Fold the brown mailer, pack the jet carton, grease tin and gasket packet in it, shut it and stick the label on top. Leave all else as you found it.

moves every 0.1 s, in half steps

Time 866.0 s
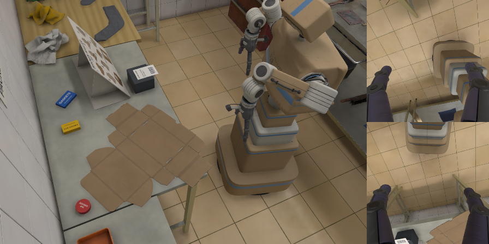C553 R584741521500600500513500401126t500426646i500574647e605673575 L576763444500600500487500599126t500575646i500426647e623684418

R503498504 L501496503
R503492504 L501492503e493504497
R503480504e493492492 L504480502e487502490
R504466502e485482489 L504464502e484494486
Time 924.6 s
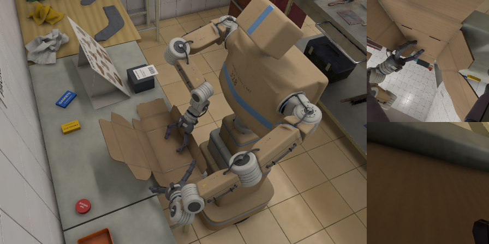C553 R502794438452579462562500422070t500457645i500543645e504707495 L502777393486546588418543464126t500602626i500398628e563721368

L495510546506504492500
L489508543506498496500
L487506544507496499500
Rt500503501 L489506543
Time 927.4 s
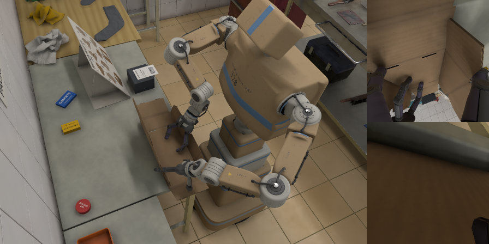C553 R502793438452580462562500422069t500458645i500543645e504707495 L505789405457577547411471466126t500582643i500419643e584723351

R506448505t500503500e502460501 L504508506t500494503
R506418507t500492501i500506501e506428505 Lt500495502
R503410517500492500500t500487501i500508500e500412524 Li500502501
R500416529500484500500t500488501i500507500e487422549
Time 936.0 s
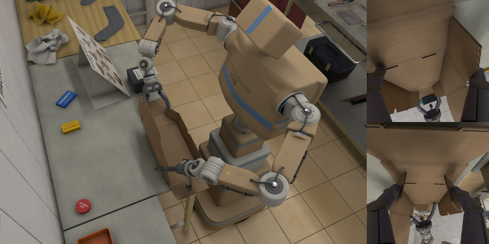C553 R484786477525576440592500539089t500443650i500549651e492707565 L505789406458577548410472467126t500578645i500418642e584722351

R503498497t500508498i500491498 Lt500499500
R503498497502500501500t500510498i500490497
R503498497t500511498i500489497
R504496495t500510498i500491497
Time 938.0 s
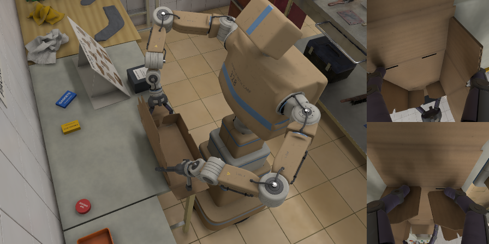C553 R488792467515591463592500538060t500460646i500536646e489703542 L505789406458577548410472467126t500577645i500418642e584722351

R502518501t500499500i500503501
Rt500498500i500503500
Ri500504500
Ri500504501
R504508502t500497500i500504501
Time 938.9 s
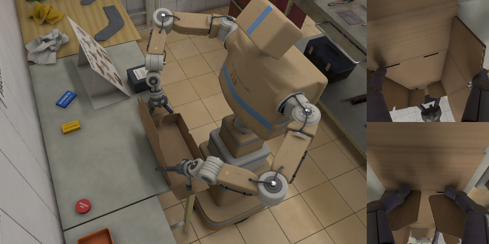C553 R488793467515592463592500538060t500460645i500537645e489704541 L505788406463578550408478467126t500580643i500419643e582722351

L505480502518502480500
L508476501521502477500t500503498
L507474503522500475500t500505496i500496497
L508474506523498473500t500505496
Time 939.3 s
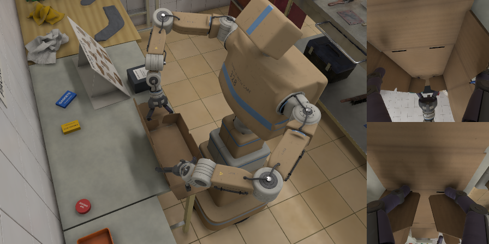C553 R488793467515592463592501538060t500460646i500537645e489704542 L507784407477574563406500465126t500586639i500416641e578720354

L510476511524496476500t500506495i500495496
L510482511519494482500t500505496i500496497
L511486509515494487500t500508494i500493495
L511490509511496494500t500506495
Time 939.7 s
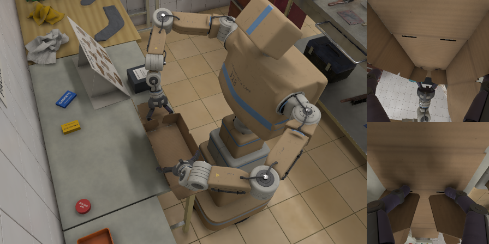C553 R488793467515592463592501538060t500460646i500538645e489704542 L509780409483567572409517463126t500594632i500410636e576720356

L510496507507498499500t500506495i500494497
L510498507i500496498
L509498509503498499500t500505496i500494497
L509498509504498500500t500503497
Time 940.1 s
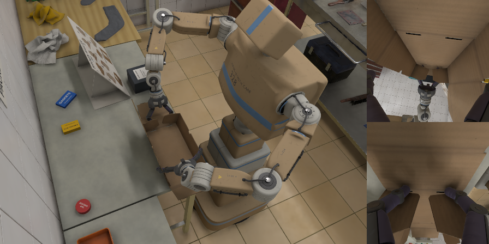C553 R488793467515592463592501539060t500460646i500538645e489704542 L511780411483565574409519462126t500601627i500403632e578721354

L510498507t500504496i500494496
L510498507
L509500509502500501500t500503497
L511502509501500503500
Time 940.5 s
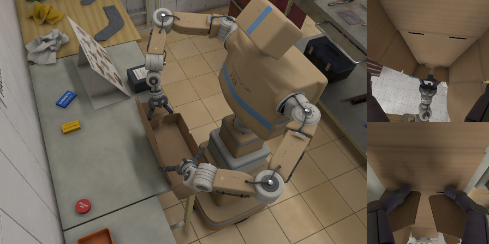C553 R488793467515592463592501539060t500460646i500538645e489704542 L512780412482564575409518462126t500601627i500399630e580723353

L510506507498502505500
L510516502490506513500
L507524499483510519500
L495522496479508513500
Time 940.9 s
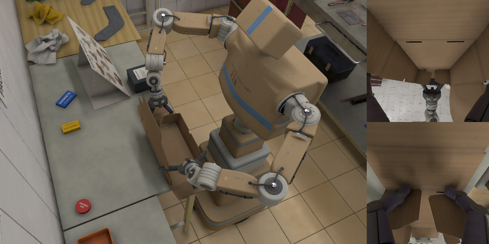C553 R488793467515592463592501539060t500460646i500537645e489704542 L513783412478568570407507464126t500601627i500399630e583724352

L485516493480506504500
L486508496t500503496
L493504497496500500500t500501498i500503502
L498502499t500498502i500509507
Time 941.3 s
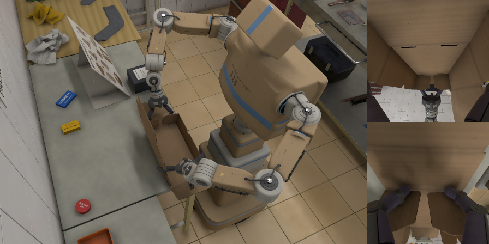C553 R488793467515592463592501538061t500460646i500538645e489704541 L511785410479573565406503466126t500599627i500398629e579722354

L498502499
L498500499t500496503i500508506
hold
Lt500497502i500508506
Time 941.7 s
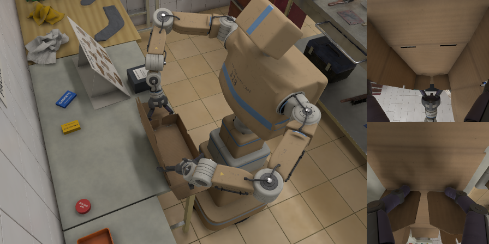C553 R488793467515592463592501538061t500460646i500538645e489704541 L511785410479573565406503466126t500597629i500400630e579721354

L500502500i500508506
hold
hold
hold
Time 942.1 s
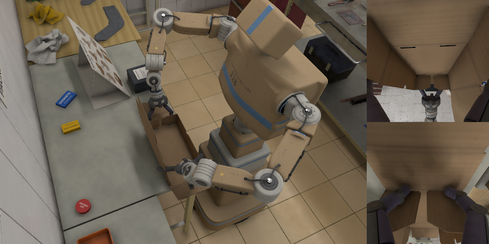C553 R488793467515592463592501538061t500460646i500538645e489704541 L511785410479573565406503466126t500597630i500403633e579721354

hold
Lt500498502i500504502
hold
Lt500497503
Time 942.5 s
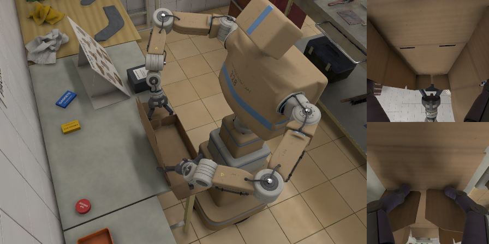C553 R488793467515592463592501538061t500460646i500538645e489704541 L510785410478573564406502466126t500597630i500406634e579721354

R501504503 Lt500496503i500503502
R502496501t500498500i500503501 Lt500496503
R502488495501498498500t500500501i500502501 Li500502501
R506484483t500502500i500500501 Lt500498501i500501500
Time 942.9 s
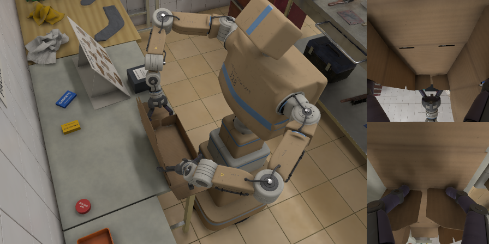C553 R488793466515592464592500539064t500459646i500540646e489703541 L510785410478573564406502466126t500595631i500406634e579722353

R509484471t500498500i500502500 Lt500499501i500499500
R510484463i500502500
R509482460499500502500t500493500i500505500
R511482461t500493500i500506500 Lt500499501i500501501
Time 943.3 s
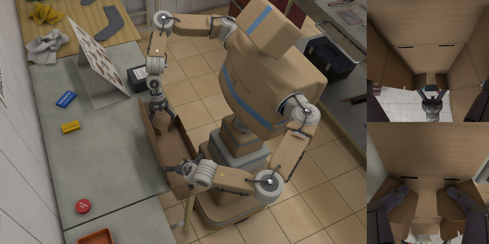C553 R490790458515592464592500540069t500457646i500543647e489702535 L510785409478573564406502466126t500596631i500403632e580722353

R512482464t500491500i500509500
R510484472t500492500 Li500502501
R509488480t500491499i500509499 Lt500498502
R509490484t500493499i500508499e505492478
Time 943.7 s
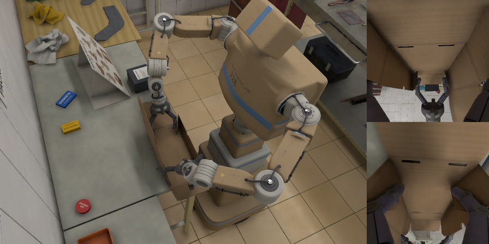C553 R492787452515592464592500539087t500447646i500551647e490701529 L510785409478573564406502466126t500597630i500404632e580722353

R508492488t500495499
R508492493
Rt500499500i500502500
R499494506t500504501i500497501 Lt500498501
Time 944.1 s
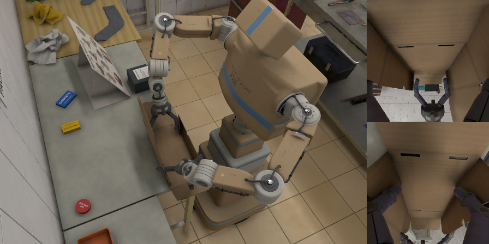C553 R493786451515592464592500539092t500445645i500554646e490700527 L510785410478573564406502466126t500597630i500404633e580722353

R492492523498500499500t500510501i500489501
R483488547495500498500t500515500i500481500
R476486564493500497500t500515499i500480499 Lt500499501
R474486567493500497500t500506500i500488499
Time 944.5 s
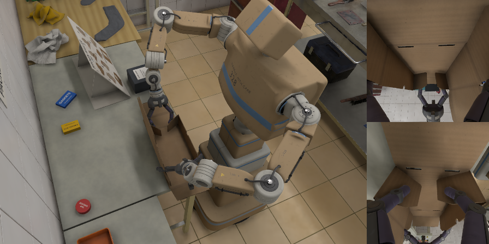C553 R488784461516590460592501539056t500462646i500535646e489699538 L510785410478573564406502466126t500597630i500404633e579722353

R475484566495498498500t500511499i500487498
R475480561495494502500t500517497i500483496
R476476553495488511500t500504500i500498500
R479470543496480518500t500500501i500500501
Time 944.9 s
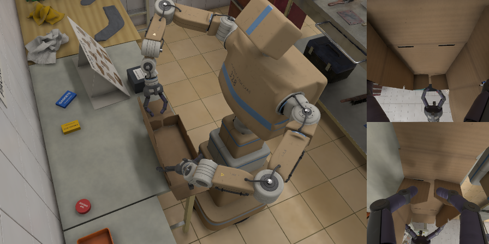C553 R483780473515589457589507545035t500472645i500524645e490698552 L510785410478573564406502466126t500597630i500404633e579722353

R483468534498476523500t500496502i500507503
R485468528499474526500
R483466528499474526500e512468518
R482466529499476526500i500501500
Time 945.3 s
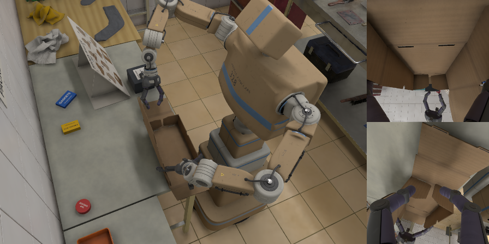C553 R478773480505591458575524561042t500470646i500529647e493691558 L510785410478573564406502466126t500597630i500404633e579722353

R483468528499476526500
R485468528497474525500
R484470530497474525500
R486476527499476526500
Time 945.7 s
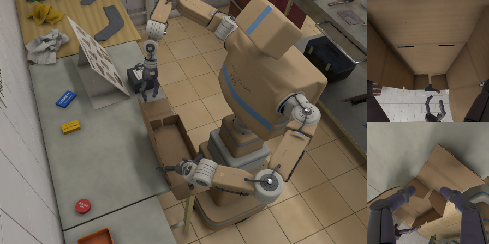C553 R474766486496590457556538574042t500470646i500529647e496688565 L510785410478573564406502466126t500597630i500404633e579722353

R488482523499476526500
R490490522499474526500
R493500521497474525500
R494506519497474527500
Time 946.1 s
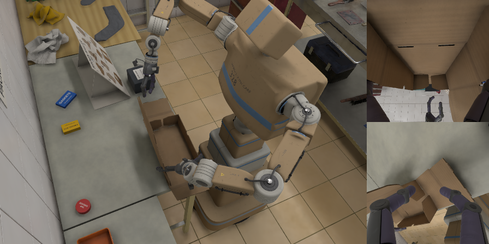C553 R471765491487588454532548582042t500470646i500529647e499688572 L510785410478573564406502466126t500597630i500404633e579722353

R494508519499476526500
R494510517499476526500
R494510517497476525500
R494508519497474527500
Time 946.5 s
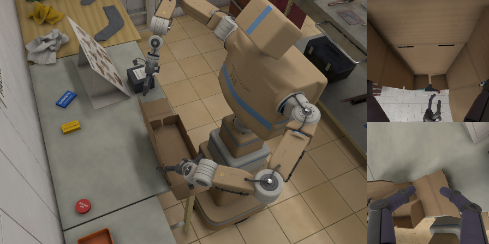C553 R469768494479584450506553585042t500470646i500529647e502692579 L510785410478573564406502466126t500597630i500404633e579722353

R495508520498474528500
R495510520499476526500
R494508517497476525500
R494508517497476525500e518536532
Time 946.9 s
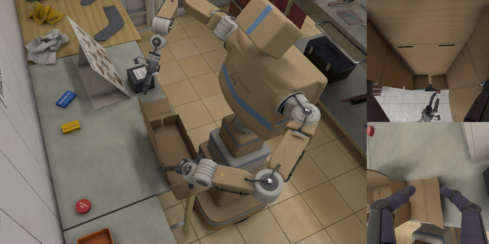C553 R467770498473578444480552583042t500470646i500529647e505697586 L510785410478573564406502466126t500597630i500404633e579722353

R495508515499480522500e515538526
R497504512499484517500e511526516
R499500506498490510500e508508510
hold
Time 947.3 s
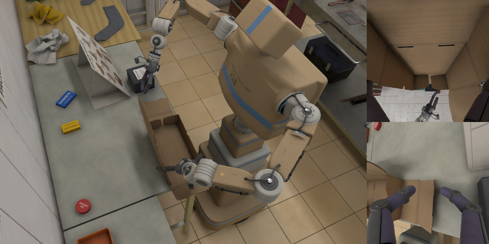C553 R466772501471575440466550579042t500470646i500529647e509703591 L510785410478573564406502466126t500597630i500404633e579722353

hold
hold
R504502500t500502500i500498500
R504508500498500499500t500504499i500494499
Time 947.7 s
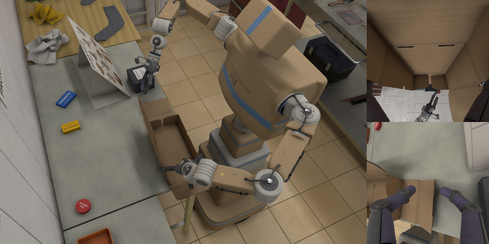C553 R466772500471575440466551579040t500471646i500528647e509703591 L510785410478573564406502466126t500597630i500404633e579722353

R506516501495502498500t500501500i500499500
R508520501493502497500t500501500i500499500
R512526503490502498500i500501500
R512532503486502496500
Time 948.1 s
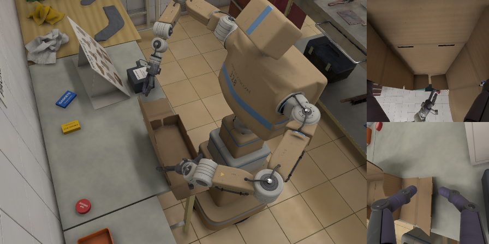C553 R468777501472572437468555577037t500473646i500526647e510706593 L510785410478573564406502466126t500597630i500404633e579722353

R514536504486504496500
R514536502487504494500
R514528493491502496500
R512520488494500499500i500499500
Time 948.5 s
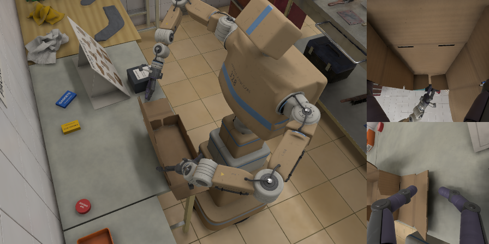C553 R470785500473567431472563572037t500473646i500527646e511711594 L510785410478573564406502466126t500597630i500404633e579722353

R510510487t500504499i500494499
R507504490498500499500t500501500i500499500
R505500494t500505499i500493498
R504498495t500499501i500501501
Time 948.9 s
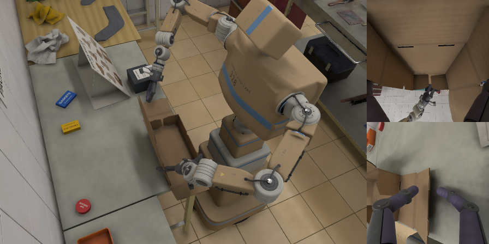C553 R471787498474566430472565571029t500476645i500522645e510712592 L510785410478573564406502466126t500597630i500404633e579722353

R505498494i500502501
R505500494
R504502491
R507502490t500506500i500495500
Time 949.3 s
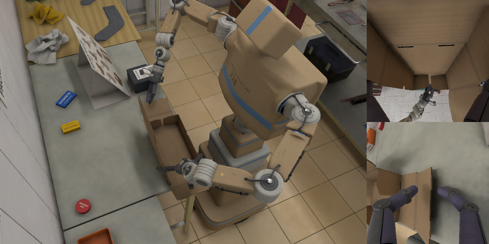C553 R472788497474566430472565571033t500474646i500525647e509712591 L510785410478573564406502466126t500597630i500404633e579722353

R508502488
R508504488t500506500i500495500
R506504487t500506500i500495500
R504502491t500506500i500495500
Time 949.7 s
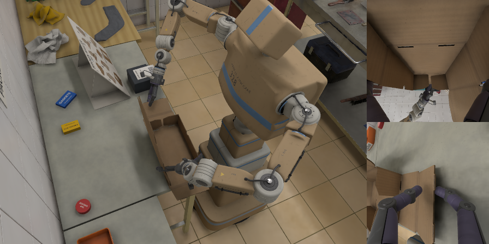C553 R473789494474566430472565571018t500483646i500518647e507713589 L510785410478573564406502466126t500597630i500404633e579722353

R505500494t500506500i500495500
R504500495t500506500i500495500
Rt500506500i500494500
Rt500506500i500494500
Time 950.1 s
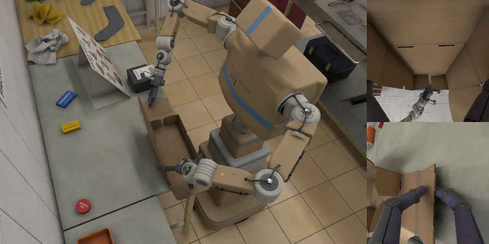C553 R473790493474566430472565571005t500491646i500513647e506713588 L510785410478573564406502466126t500597630i500404633e579722353

Rt500506500i500494500
Ri500497500
R503496499502500501500t500506497i500490495
R503494497504500502500t500511493i500480489
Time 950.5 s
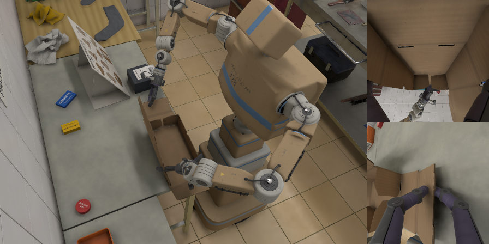C553 R473789493474567430472564572000t500494646i500510647e506713588 L510785410478573564406502466126t500597630i500404633e579722353

R505490494511500505500t500516490i500473485
R507484490519500506500i500475486
R509476484526500510500
R512474479532500512500t500515492e461466441
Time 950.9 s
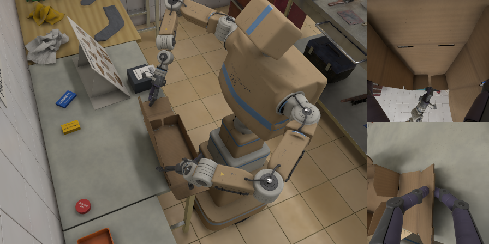C553 R474787491470573439469553579000t500495645i500509646e502709584 L510785410478573564406502466126t500597630i500404633e579722353

R512476473535500514500e451458414
R513478471535500514500
R513480471534500513500
R513482471534500513500
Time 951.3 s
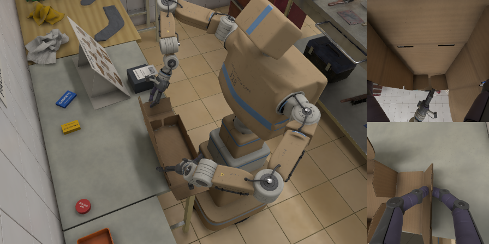C553 R476782486461584461465526590000t500495645i500509646e493699564 L510785410478573564406502466126t500597630i500404633e579722353

R511488476526500510500
R509490484517500506500
R506490492512502503500
R505488494507502503500
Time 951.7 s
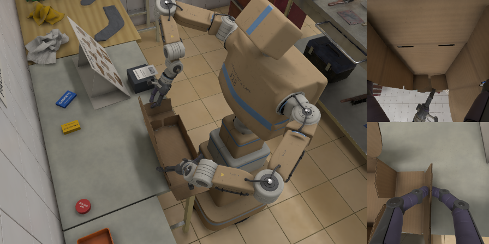C553 R477780483457586472464513593000t500495645i500509646e491692547 L510785410478573564406502466126t500597630i500404633e579722353

R507482490505500502500
R508476486508500501500
R509474484510500502500
R510472483511500505500
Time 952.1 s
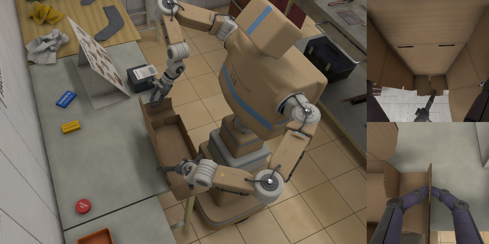C553 R478776480455586477464506593000t500495645i500508646e492687539 L510785410478573564406502466126t500597630i500404632e579722353

R513472482510500502500
R512474479510500502500
R512476479510500502500
R512478477509500504500
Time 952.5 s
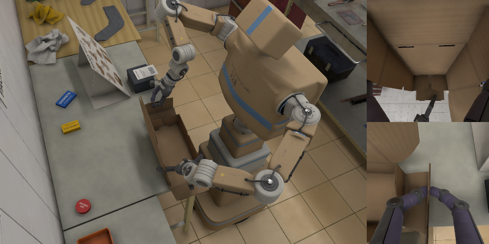C553 R479770476453587483464498593000t500495645i500508645e495681530 L510785410478573564406502466126t500597630i500404632e579722353

R513478475509500504500e526470446
R513480475510500502500i500477489e533464445
R513482475510500502500e529474450
R512484479507500503500t500512494i500483492e521490459
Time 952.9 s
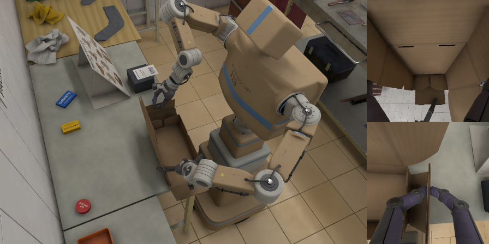C553 R482766471450586490464490593000t500494645i500508646e501674518 L510785410478573564406502466126t500597630i500404632e579721353

R505492494500500500500t500504498i500494497
R498498510493500497500t500499500i500501500
R494502519489500495500t500497500i500503500
R495502522486500496500t500495500i500504500
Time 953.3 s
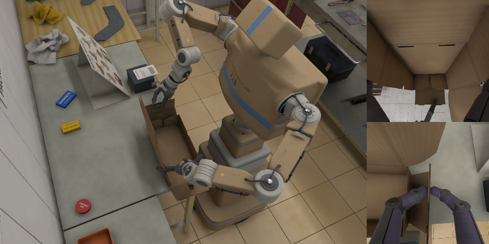C553 R481767472452587486464495593003t500492646i500511646e500675521 L510785410478573564406502466126t500597630i500404632e579721353

R490496522485500495500t500491500i500507500
R484486521484500493500i500507500
R473470525475500491500i500506500
R466462533468500488500i500504500
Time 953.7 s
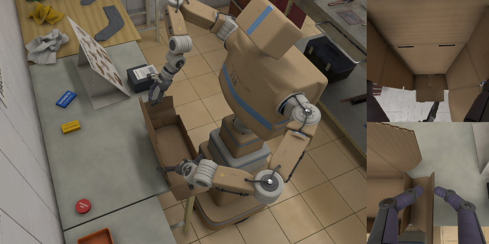C553 R477764476456586475464509593018t500484646i500519646e496676538 L510785409478573564406502466126t500597630i500404632e579721353

R468478547466500487500
R475502557465500486500i500497500
R478516558465500486500i500496500
R479520556465500486500i500496500
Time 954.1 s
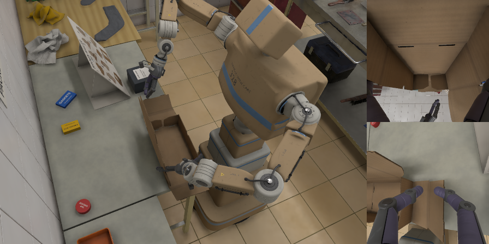C553 R471763486465581453466536587018t500484646i500518646e498689571 L510785410478573564406502466126t500597630i500404633e579722353

R483526554466500487500
R484532550469500491500
R488526536475500493500
R491518525483500494500
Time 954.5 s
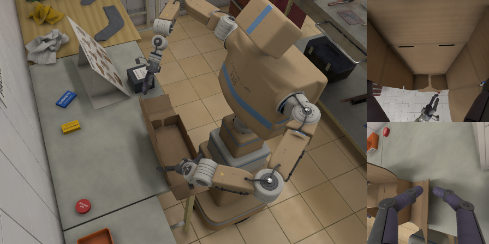C553 R468769496471571436470557576016t500484646i500516646e508703591 L510785410478573564406502466126t500597630i500404633e579722353

R497508512
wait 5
R503496499
hold
hold
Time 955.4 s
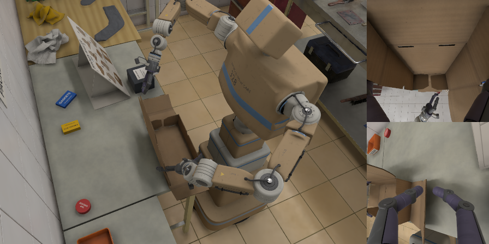C553 R467770497472569433471560575016t500484646i500516646e510705592 L510785410478573564406502466126t500597630i500404633e579722353

R506512505496500498500
R513530510491500496500
R516548507486502496500
R520560500485502495500
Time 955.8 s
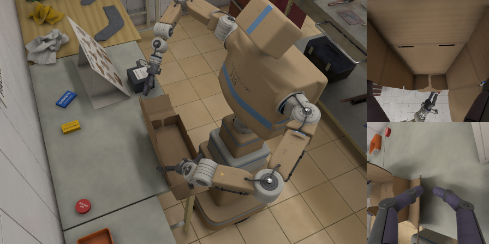C553 R469777498474566430473565571016t500484646i500516646e512709594 L510785410478573564406502466126t500597630i500404633e579722353

R522554481486500496500
R521542463490500498500
R522520451494502499500
R520500450496502500500t500498500i500501500
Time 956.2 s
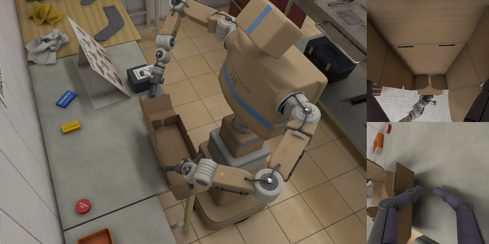C553 R473786491475561425475571566016t500484646i500516646e507714590 L510785410478573564406502466126t500597630i500404633e579722353

R521488453497502501500
R520484454497502503500t500498500
R515484467495502502500
R512484479495504502500t500494500i500505500
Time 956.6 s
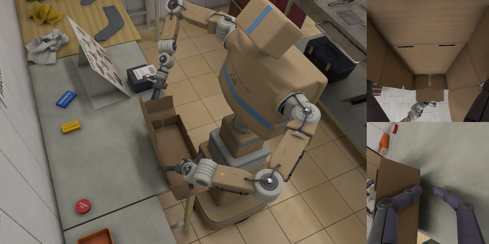C553 R476784482473558423476573564018t500482646i500517646e504715585 L510785410478573564406502466126t500597630i500404633e579721353

R512478479494506504500t500494501
R515474472496506505500t500491501i500506500
R517474466496506505500t500493501
R517476462498506505500t500493501
